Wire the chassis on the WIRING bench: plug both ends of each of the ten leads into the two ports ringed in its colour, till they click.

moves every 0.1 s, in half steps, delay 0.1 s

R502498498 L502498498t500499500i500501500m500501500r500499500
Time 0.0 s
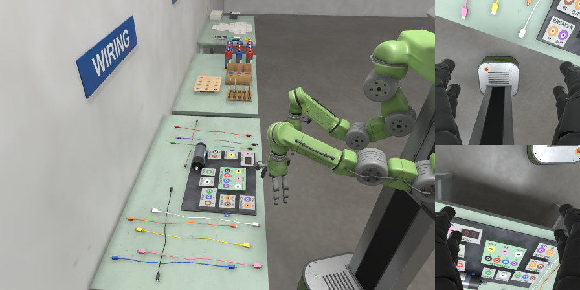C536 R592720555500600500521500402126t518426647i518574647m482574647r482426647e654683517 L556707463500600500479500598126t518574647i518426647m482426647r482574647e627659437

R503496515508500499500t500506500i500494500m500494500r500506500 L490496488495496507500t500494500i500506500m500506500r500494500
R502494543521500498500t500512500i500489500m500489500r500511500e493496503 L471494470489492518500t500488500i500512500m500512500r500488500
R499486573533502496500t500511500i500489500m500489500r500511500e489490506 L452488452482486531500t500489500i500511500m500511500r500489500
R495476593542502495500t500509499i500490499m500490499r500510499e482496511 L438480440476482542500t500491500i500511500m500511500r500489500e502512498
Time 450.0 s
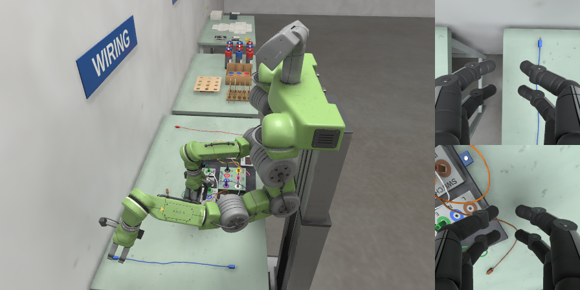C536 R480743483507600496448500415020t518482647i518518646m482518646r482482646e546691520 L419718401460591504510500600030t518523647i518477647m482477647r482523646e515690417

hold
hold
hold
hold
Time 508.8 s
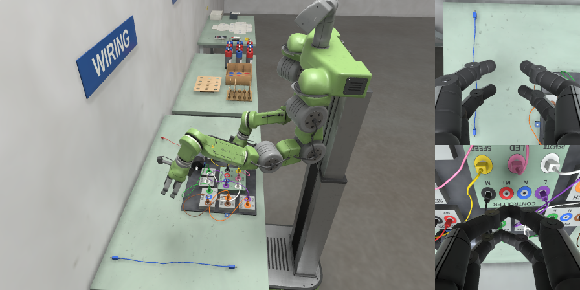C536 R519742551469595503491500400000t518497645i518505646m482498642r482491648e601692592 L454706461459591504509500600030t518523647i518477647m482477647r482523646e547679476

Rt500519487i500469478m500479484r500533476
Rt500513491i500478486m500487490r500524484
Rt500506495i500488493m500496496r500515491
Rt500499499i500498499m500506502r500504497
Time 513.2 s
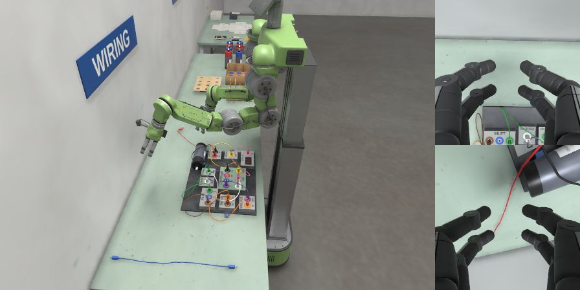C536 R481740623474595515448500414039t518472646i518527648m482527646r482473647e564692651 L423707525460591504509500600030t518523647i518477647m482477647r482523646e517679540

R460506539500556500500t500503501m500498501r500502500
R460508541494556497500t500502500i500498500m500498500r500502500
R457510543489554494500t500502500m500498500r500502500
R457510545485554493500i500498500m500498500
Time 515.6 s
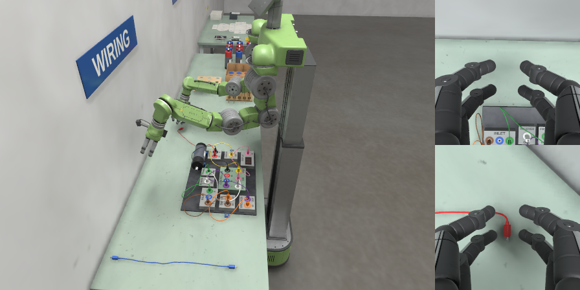C536 R438759671468591475438500578029t518478646i518523647m482523647r482477647e529692658 L423707525460591504509500600030t518523647i518477647m482477647r482523646e517679540

R506520501t500503499i500494499m500495499r500505499
R510540500t500516494i500477491m500477491r500523491
R508550499t500502500i500498500m500497500r500502500
R504550501t500510497i500486495m500486495r500514495
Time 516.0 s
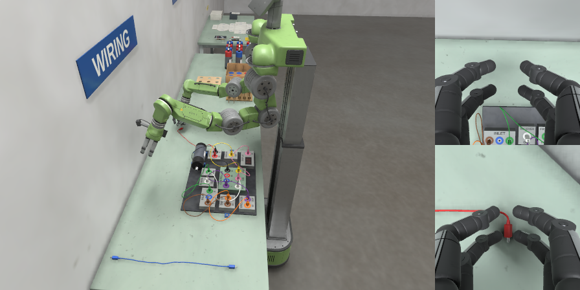C536 R439765671468591475438500578007t518487643i518510643m482510643r482490643e529693658 L423706525460591504509500600030t518523647i518477647m482477647r482523646e517679540

R502540500t500494503i500510504m500509504r500491504
R504528501
R504518499m500511504r500489505
R502510498m500505502r500495502
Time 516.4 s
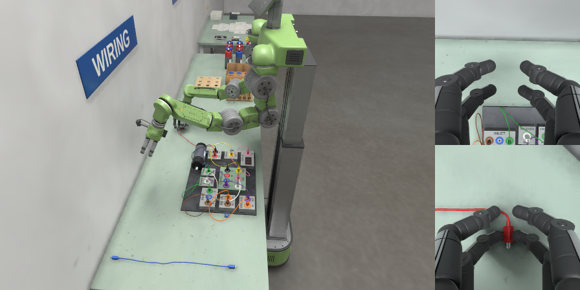C536 R439772672468591475438500578017t518483646i518516646m482516646r482484646e528696659 L423707525460591504509500600030t518523647i518477647m482477647r482523646e517679540

Rr500497501
Rm500504501
Rr500496501
Rm500505501
Rt500502500i500498500m500501501r500499501
Rt500505500i500495500m500498501r500502501
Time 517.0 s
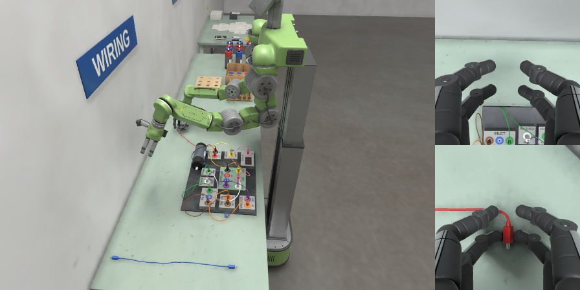C536 R439773672468591475438500578021t518482646i518518647m482517646r482484646e528696659 L423707525460591504509500600030t518523647i518477647m482477647r482523646e517679540

hold
Rt500505500i500495500m500497501r500503501
Rt500505500i500495500m500496500r500504500
Rt500505500i500495500m500496500r500504500
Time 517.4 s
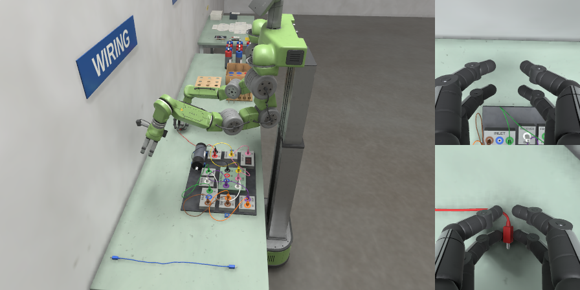C536 R439772672468591475438500578009t518488646i518513647m482515646r482485646e528696659 L423706525460591504509500600030t518523647i518477647m482477647r482523646e517679540

Rt500505500i500495500m500495500r500502500
Rt500505500i500495500m500501500r500499500
Rt500504500i500495500m500501500
Rt500507496i500488494m500487495r500513495
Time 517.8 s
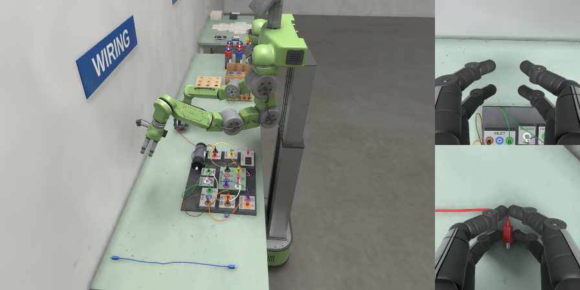C536 R439772672468591475438500578000t518494647i518508647m482514646r482486646e528696659 L423706525460591504509500600030t518523647i518477647m482477647r482523646e517679540

Rt500520487i500469480m500467482r500532483
Rt500518489i500473483m500471485r500528486
Rt500510495i500484491m500481492r500517493
Rt500502498i500494497m500491497r500507498
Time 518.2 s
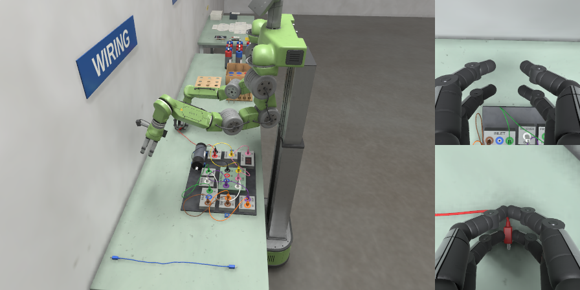C536 R439773672468591475438500578000t518496645i518505646m482512645r482489645e528696659 L423707525460591504509500600030t518523647i518477647m482477647r482523646e517679540

Rt500498500i500500499m500496499r500502500
hold
R502500498r500503499
R502492500t500506497i500492496m500488496r500511496
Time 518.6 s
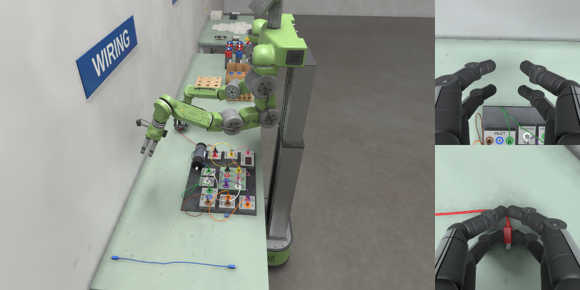C536 R439773672468591475438500578000t518493646i518507645m482512646r482488646e528696658 L423706525460591504509500600030t518523647i518477647m482477647r482523646e517679540

R502476500498500500500t500521487i500470480m500467480r500532481
R502460500t500528480i500462469m500457469r500542470
R502448498t500520487i500470479m500465478r500534479
R502444500t500513492i500479488m500473486r500525487
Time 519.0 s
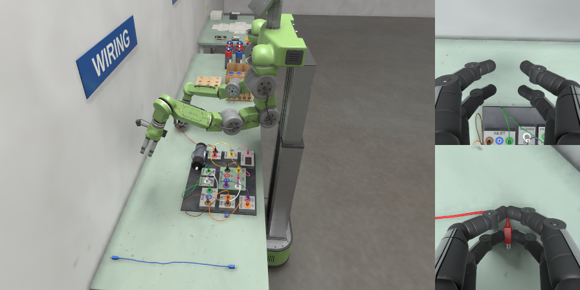C536 R439767672468591474438500578000t518495644i518505644m482511646r482490645e529695658 L423707525460591503509500600030t518523647i518477647m482477647r482523646e517679540

R504460499500490500500t500506496i500489494m500482492r500516493
R504478499500478500500t500499499i500499499m500492497r500507498
R506490499498470500500t500496501i500504502m500496499r500502500
R506492499498466500500i500504501
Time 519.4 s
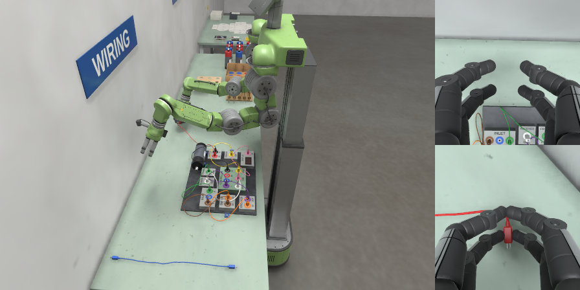C536 R440760671471591471430500572000t518493644i518505644m482512646r482488646e529692659 L423706525460591504509500600030t518523647i518477647m482477647r482523646e517679540

R508492499500464500500i500502501
R508490499500462500500t500514493i500482490m500476488r500523489
R510492500500462500500t500528482i500463472m500458470r500541471
R508496499500464500500t500532476i500459462m500452459r500548460
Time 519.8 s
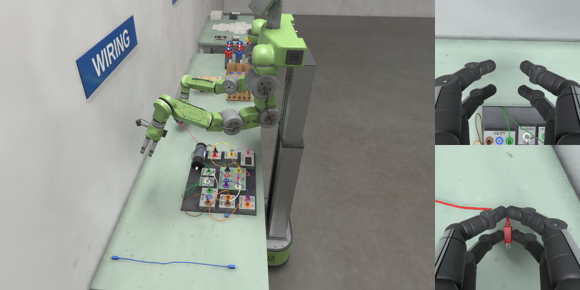C536 R441758671480591464414500550000t518494643i518505643m482511646r482489646e525690661 L423706525460591503509500600030t518523647i518477647m482477647r482523646e517679540

R508496499500464500500t500525482i500466472m500458468r500541469
R510496500500464500500t500518488i500473481m500465477r500534478
R510496500500464500500t500512492i500481488m500472484r500526485
R510498500500462500500t500505497i500490495m500481491r500518492
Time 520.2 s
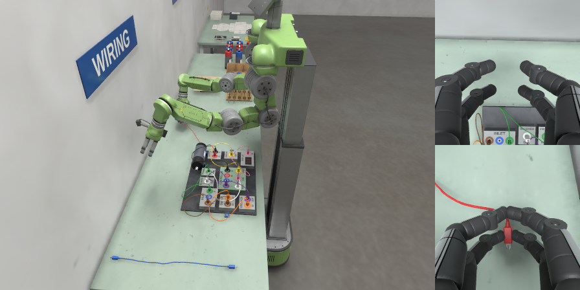C536 R443758671490591460403500525000t518495643i518504643m482511646r482490645e520688664 L423706525460591503509500600030t518523647i518477647m482477647r482523646e517679540

R508496499500462500500t500499500i500499500m500490496r500508497
R510498500500464500500t500494502i500506503m500497499r500502500
R510498502500464500500r500503499
R510500502500464500500t500502498i500498498m500489495r500511495
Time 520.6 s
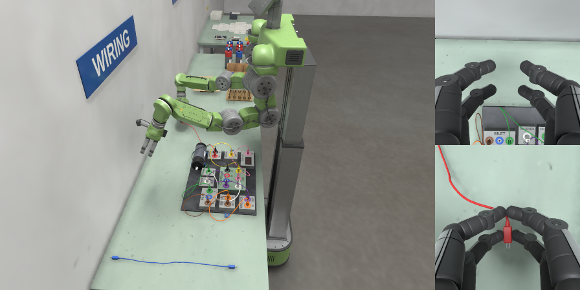C536 R445757671499591459400500501000t518491643i518506644m482512646r482488646e515686666 L423706525460591503509500600030t518523647i518477647m482477647r482523646e517679540

R510498502500464500500t500520488i500473481m500467480r500533480
R510498500500464500500t500533476i500457461m500452460r500547461
R510498500500464500500m500451458r500548459
R510500502500464500500t500523484i500467474m500457468r500542469
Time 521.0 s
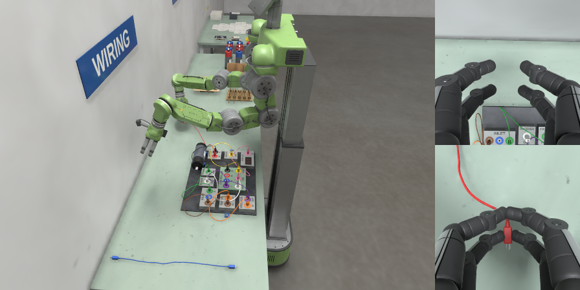C536 R447758671512591460404500471000t518495641i518504641m482511645r482490645e510685667 L423706525460591503509500600030t518523647i518477647m482477647r482523646e517679540

R510500502500462500500t500517489i500474482m500464476r500535477
R510502502500462500500t500511493i500482488m500471483r500528484
R510502502500464500500t500504497i500490495m500479490r500520491
R510502502500464500500t500498500i500499500m500488495r500511496
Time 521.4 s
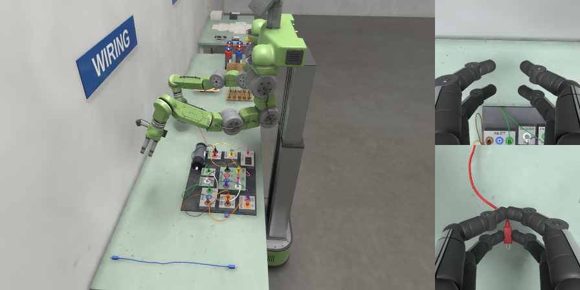C536 R449758672522591465416500446000t518494641i518504641m482511646r482489645e506684667 L423706525460591503509500600030t518523647i518477647m482477647r482523646e517679540

R510500502502464500500t500493503i500507504m500497499r500502499
R508500503502464500500r500503499
R509502504500464500500t500503500i500497499m500489495r500511495
R508504501500464500500t500522489i500472482m500467480r500533481
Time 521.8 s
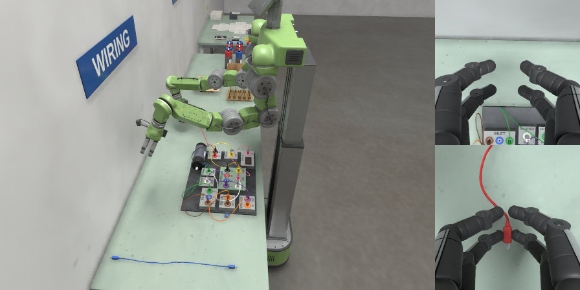C536 R451759673531591473433500425006t518488644i518510645m482512646r482487646e503683666 L423706525460591503509500600030t518523647i518477647m482477647r482523646e517679540

R508504501500468500500t500534477i500457462m500453461r500547462
R506508501500476502500t500530477i500461463m500452458r500548459e495514493 Le498498500
R504538501500486502500t500524483i500467473m500457468r500542469
R504572501t500518488i500474481m500464476r500536477
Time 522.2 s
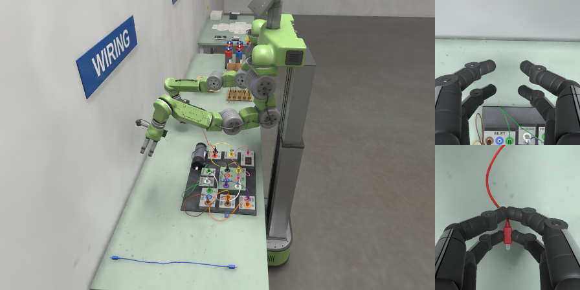C536 R452761673535591479451499413000t518495641i518504641m482510645r482490645e502685664 L423707525460591504509500600030t518523647i518477647m482477647r482523646e518679540

R502566500t500511492i500481488m500471483r500528484
R502538500t500505497i500490495m500479490r500520491
R502516500t500498500i500499500m500488495r500511496
R504508499t500495502i500505503m500494498r500505498
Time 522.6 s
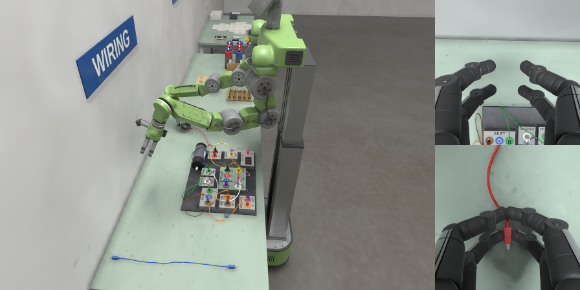C536 R452773674536591479451499413000t518493641i518504642m482511646r482489645e499689665 L423707525460591503509500600030t518523647i518477647m482477647r482523646e518679540

Rt500493503i500509504m500497499r500502499
R504506499t500487503i500515504m500503500r500496500
Rt500485502i500517503m500508501r500492501
R504506499t500490502m500509502r500492502
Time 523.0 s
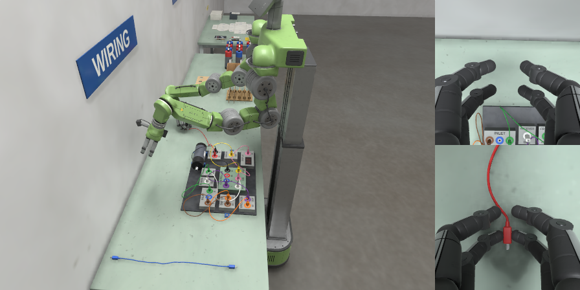C536 R452773674535591480451499413018t518482645i518516646m482512645r482487645e499689665 L423706525459591504509500600030t518523647i518477647m482477647r482523646e518679540

Rt500496501i500506501m500510502r500491502
Rt500501500i500501500m500511502r500490502
Rt500502500i500499500m500511503r500490503
Ri500498500m500511503r500490503
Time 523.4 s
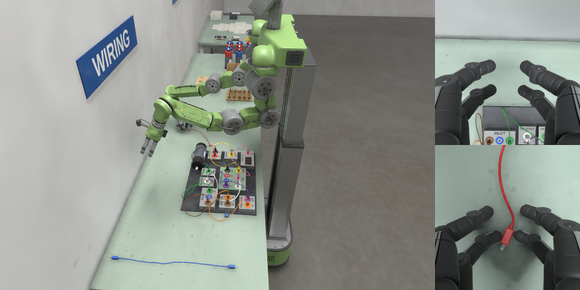C536 R452773674535592480451499413032t518476646i518524647m482517645r482483645e499689665 L423706525460591504509500600030t518523647i518477647m482477647r482523646e517679540

Rt500502501m500510503
Rm500510503r500490504
hold
Ri500499500
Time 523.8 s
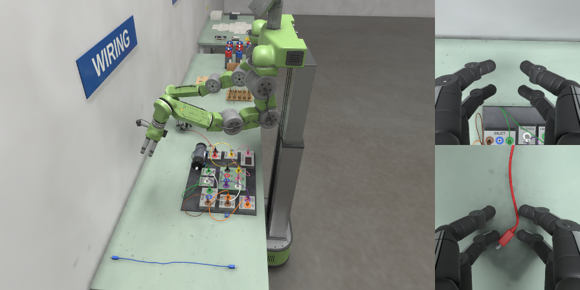C536 R452773674535592480451499413028t518478647i518522647m482521646r482481646e499689665 L423706525460591504509500600030t518523647i518477647m482477647r482523646e517679540

R508498499t500501500r500490503
R508484499
R506454501t500501500i500499500m500502501
R502426500m500495499r500503499
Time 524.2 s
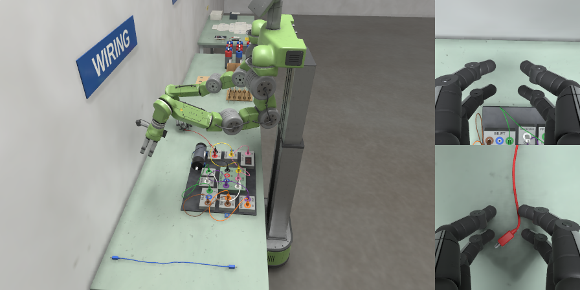C536 R452770674536591480451500413027t518479647i518522647m482527648r482472649e500689664 L423707525460591503509500600030t518523647i518477647m482477647r482523646e517679540

R504442499m500493499r500507498
Rr500507498
Rm500497499
hold
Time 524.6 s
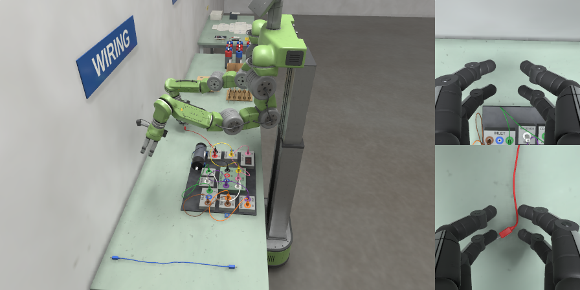C536 R452761673535591480451499413025t518479647i518521647m482521647r482478647e502686664 L423706525459591504509500600030t518523647i518477647m482477647r482523646e518679540

hold
R502498500
hold
B499505500
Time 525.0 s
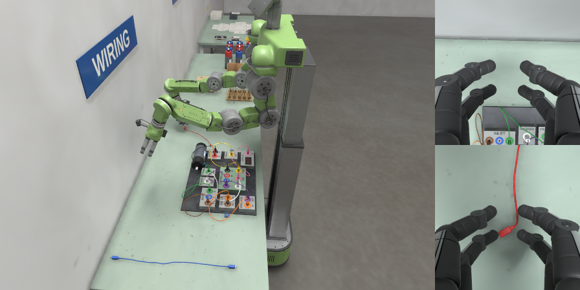C536 R452761674536591480451499413025t518479647i518521647m482520647r482479647e502686664 L423707525460591503509500600030t518523647i518477647m482477647r482523646e518679540

B498515500
B497527500
B496538500
B494546500
